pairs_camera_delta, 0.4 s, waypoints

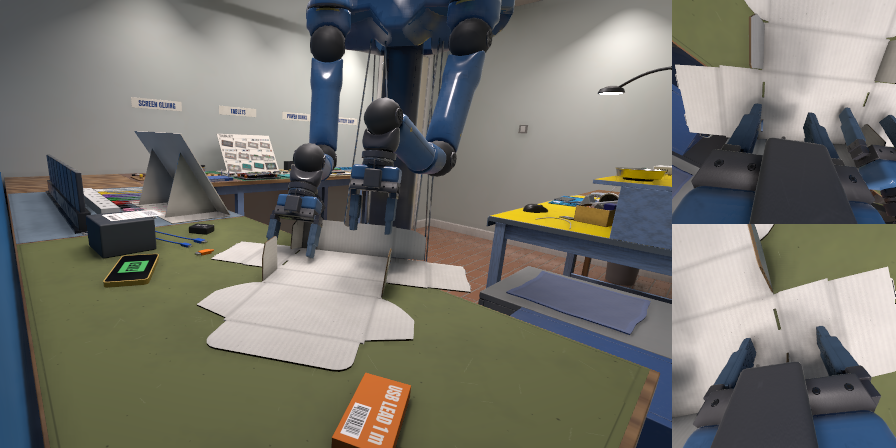R -104 57 814, -18 96 -22, -95 -11 29, 88. L 72 5 742, -11 99 6, -95 -12 29, 62. Base. Camera 272, 4 -97 -23

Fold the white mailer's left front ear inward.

R: position x=-1 y=+13 z=+8 rotation rx=-1.5 ry=-0.1 rz=+0.3 | L: position x=+72 y=-25 z=+43 rotation rx=-1.2 ry=-3.0 rz=+2.2 grip=-40 | base forward=+0 left=+0 turn_left=+0.0
